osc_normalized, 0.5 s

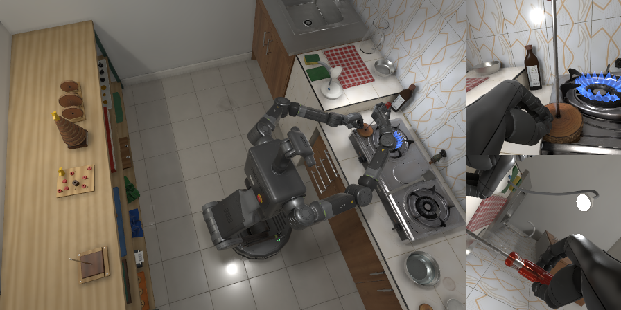R 715 132 337, 88 48 -2, -48 88 3, 17, tips 15 31 124, 23 63 126, 7 63 125, -10 43 56, -22 41 51. L 689 167 100, 49 -42 -76, -87 -32 -38, 0, tips 14 -42 123, 22 -51 126, 4 -50 125, -13 -51 122, -28 -53 109. Base. Camera -372 -402 1642, 16 40 -90, 93 -37 1

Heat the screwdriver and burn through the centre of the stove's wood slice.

[0.000, -0.001, -0.002, 0.000, 0.000, 0.000, 0.95, 0.000, 0.000, 0.000, 0.000, 0.000, 0.000, 0.000, 0.000, 0.000, 0.000, 0.000, 0.000, 0.000, 0.000, 0.000, 0.000, 0.000, 0.000, 0.000, 0.000, 0.000, 1.00, 0.000, 0.000, 0.000, 0.000, 0.000, 0.000, 0.000, 0.000, 0.000, 0.000, 0.000, 0.000, 0.000, 0.000, 0.000, 0.000, 0.000, 0.000]
